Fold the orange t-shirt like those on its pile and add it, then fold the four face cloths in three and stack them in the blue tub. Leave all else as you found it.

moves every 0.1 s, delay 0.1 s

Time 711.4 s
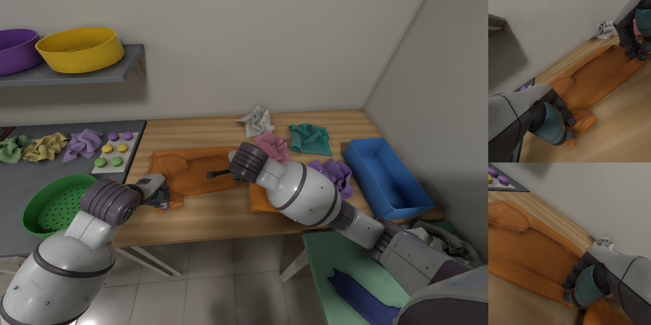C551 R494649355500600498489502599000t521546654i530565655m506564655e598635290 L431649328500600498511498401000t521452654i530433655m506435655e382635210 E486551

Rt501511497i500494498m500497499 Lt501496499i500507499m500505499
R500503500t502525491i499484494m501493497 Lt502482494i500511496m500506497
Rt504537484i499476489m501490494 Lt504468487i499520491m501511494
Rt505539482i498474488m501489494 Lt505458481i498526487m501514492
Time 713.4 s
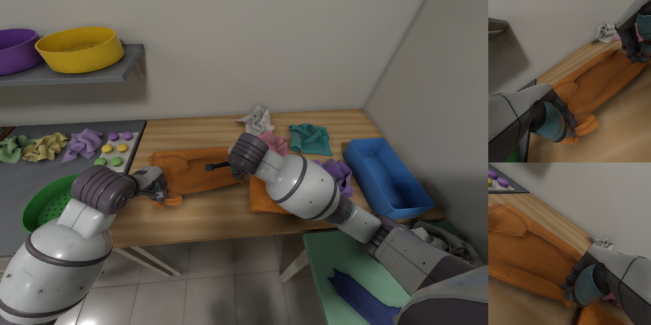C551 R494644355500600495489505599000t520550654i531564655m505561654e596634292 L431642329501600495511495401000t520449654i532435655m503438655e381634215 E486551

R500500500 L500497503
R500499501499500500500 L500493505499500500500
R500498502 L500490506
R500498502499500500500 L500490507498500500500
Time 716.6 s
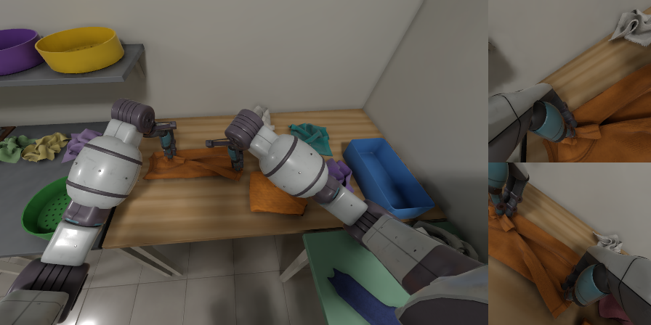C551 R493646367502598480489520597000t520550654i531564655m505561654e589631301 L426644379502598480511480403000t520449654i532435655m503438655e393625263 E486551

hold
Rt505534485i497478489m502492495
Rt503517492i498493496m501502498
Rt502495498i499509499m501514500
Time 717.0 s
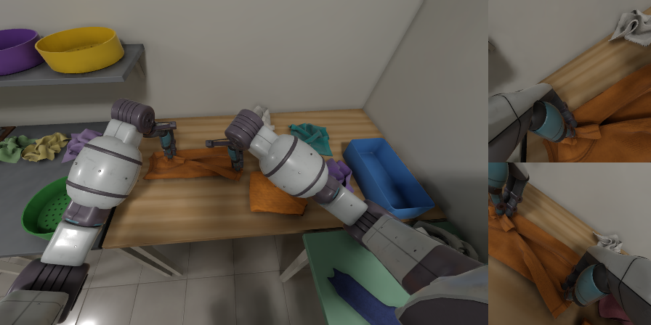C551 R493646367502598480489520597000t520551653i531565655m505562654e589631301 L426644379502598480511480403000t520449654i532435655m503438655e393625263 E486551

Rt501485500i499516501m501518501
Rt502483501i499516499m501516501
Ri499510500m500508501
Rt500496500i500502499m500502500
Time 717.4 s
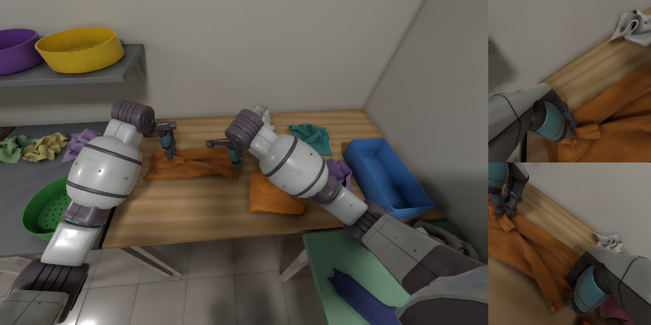C551 R493646367502598480489520597025t522536653i530581654m506581654e589631301 L426644379502598480511480403000t520449654i532435655m503438655e393625263 E486551

hold
Rt500501500m500499500
Ri500499500
R500499500 L500499499
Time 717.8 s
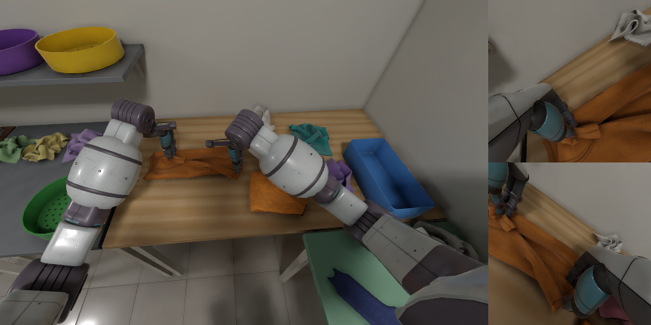C551 R493646367502598480489520597024t522536653i530581654m506580654e589631301 L426644379502598480511480403000t520449654i532435655m503438655e393625263 E486551

R500498500501500500500 L500496497
R500496499502500500500 L500493495501500500500
R500494497503500500500 L501490492
R500493496504500500500 L501489489502500500500
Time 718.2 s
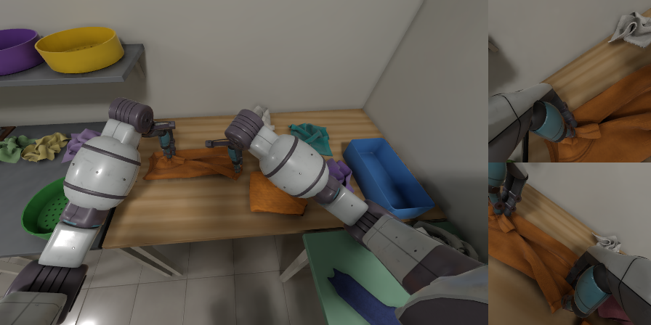C551 R493644366502599483489517598024t522536653i530580654m506580654e589631300 L426642377502598482511481402000t520449654i532435655m503438655e392626262 E486551

R501493494504500500500 L502487486
R501494492505500501500 L502488483502500501500
R501495490505500501500 L502488480503500501500
R502496486505500501500 L502490478e490502483
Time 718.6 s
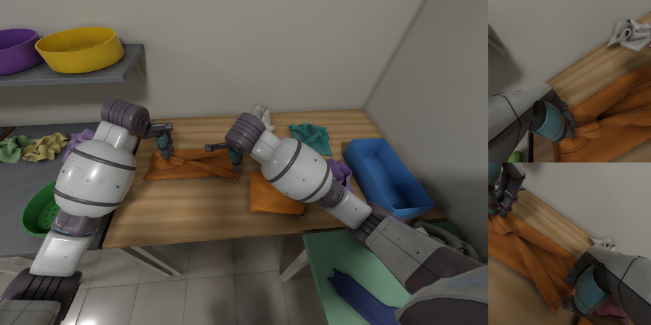C551 R493641363501599490489510599023t522536653i530580654m506580654e592631298 L427636370501599486511486402000t520449654i532435655m503438655e390627257 E486551

R502496484505500500500 L502491477502500500500e490502483
R502498482505500500500 L502493478502500500500
R502499482504500500500 L503496480
R503498484503500500500 L502496483501500500500
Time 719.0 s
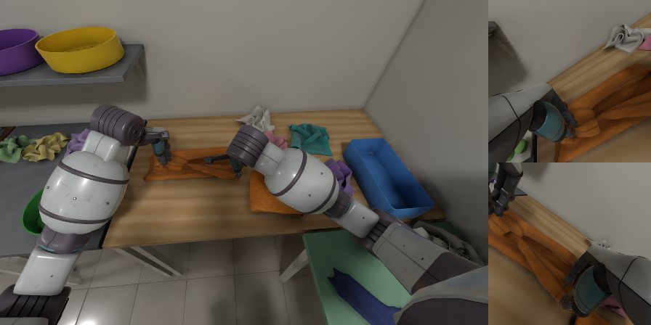C551 R494640357500600497489503599023t522536653i530580654m506580654e595633294 L428633361501599489511489401000t520449654i532435655m503438655e387628250 E486551

R503500486502500500500 L502498486
R502501490502500500500 L501499489501500500500
hold
R500500499 L500500499
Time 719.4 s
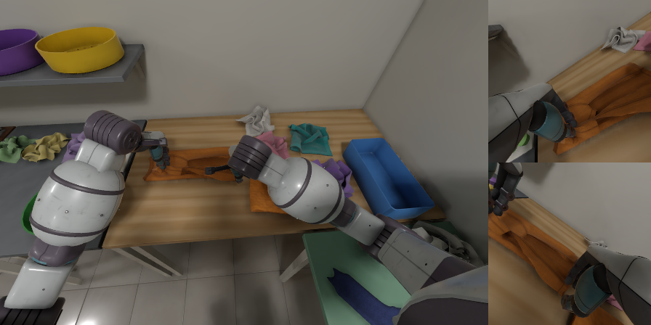C551 R495640353500600501489499599023t522536653i530580654m506580654e597634292 L428633356501600491511491401000t520449654i532435655m503438655e385629246 E486551

hold
hold
hold
hold
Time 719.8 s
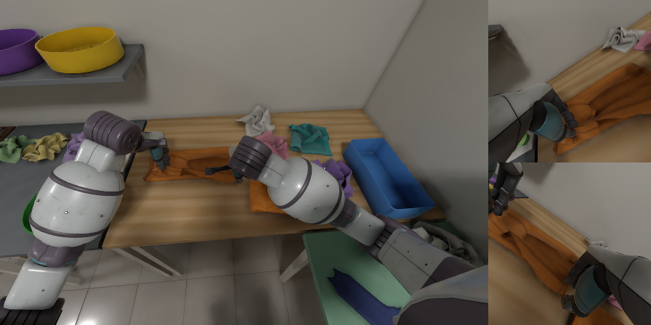C551 R495640353500600500489500599023t522536653i530580654m506580654e597634291 L428633356501600490511490401000t520449654i532435655m503438655e385629246 E486551

hold
hold
hold
Re503497503
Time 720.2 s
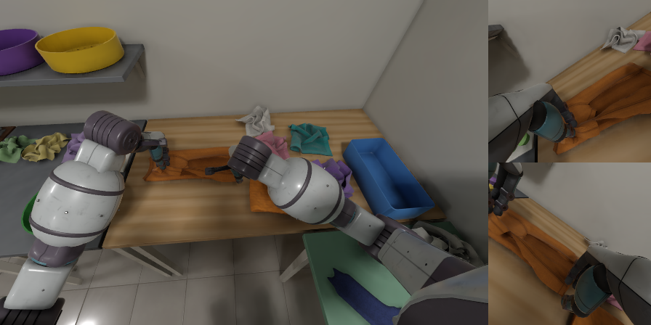C551 R495640353500600500489500599023t522536653i530580654m506580654e597634291 L428633356501600490511490401000t520449654i532435655m503438655e385629246 E486551

Re509489511
Re515481518
Re517477521
Re516476521
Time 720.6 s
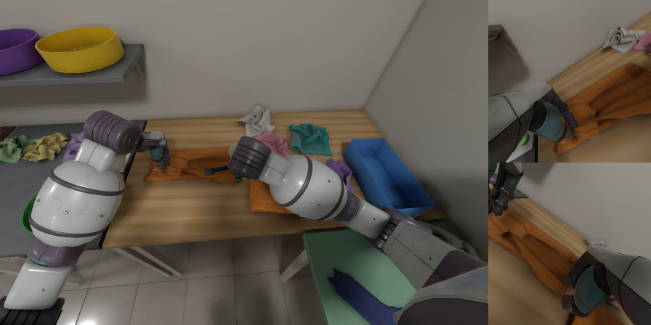C551 R495640353500600501489499599023t522536653i530580654m506580654e602627298 L428633357501600490511490401000t520449654i532435655m503438655e385629246 E486551

Re515475521
Re512479516
hold
hold
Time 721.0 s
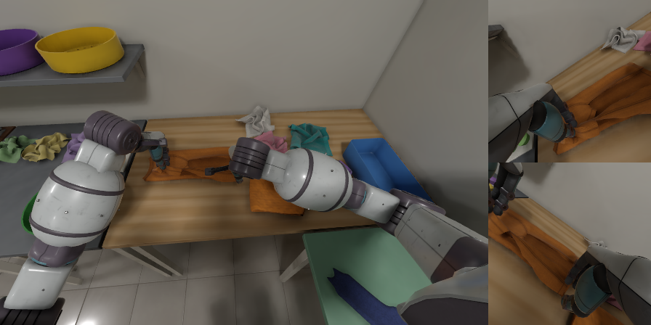C551 R495640353500600501489500599023t522536653i530580654m506580654e607619304 L428633357501600490511490401000t520449654i532435655m503438655e385629246 E486551

hold
R499502499502500501500 L500498497
R498504497504500501500 L501496495
R498505496505500500500 L501496493
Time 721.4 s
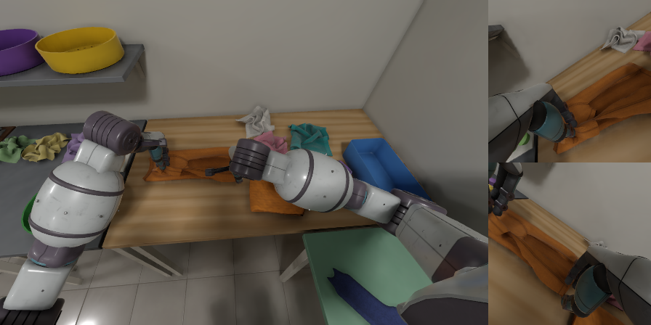C551 R494641352499600503489497599023t522536653i530580654m506580654e607620303 L429632355501600490511490401000t520449654i532435655m503438655e385629245 E486551

R497504496505500500500 L501496493
R497505497506500501500 L500497494
R497506497507500501500 L500496495
R498506497508500501500 L500496496
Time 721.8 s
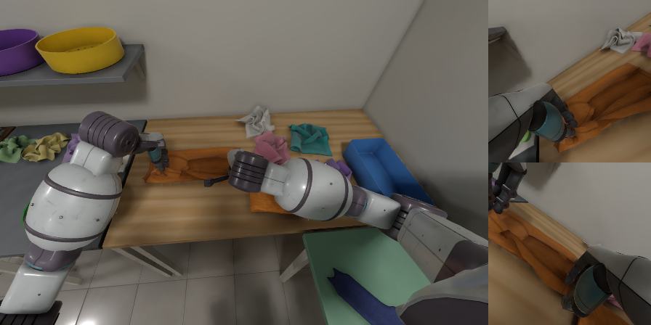C551 R493643351499599512489488599023t522536653i530580654m506580654e608622301 L429630353501600490511490401000t520449654i532435655m503438655e385629244 E486551

R498505496509500501500 L501496496
R498505496510500501500
R499504498510500501500e506502493 L500498499
R499504501508499501500e505500496 L499499501
